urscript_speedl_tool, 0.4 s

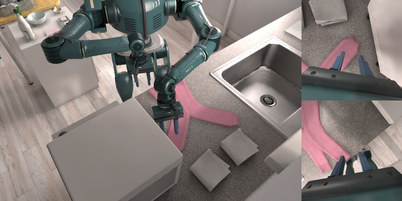R -46 753 682, 9 99 -11, -99 8 -8, 42. L 62 784 446, 11 92 -39, -98 3 -21, 42. Base. Camera 848, -1 79 61, 100 2 0

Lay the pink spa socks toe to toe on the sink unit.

speedl(in_tool([-0.045, -0.081, 0.080, -0.09, -0.06, -0.29]), a=5) # right
rq_move(158) # right
speedl(in_tool([0.012, 0.023, 0.029, -0.01, 0.01, 0.02]), a=5) # left
rq_move(157) # left
set_base([0.000, 0.000, 0.000])
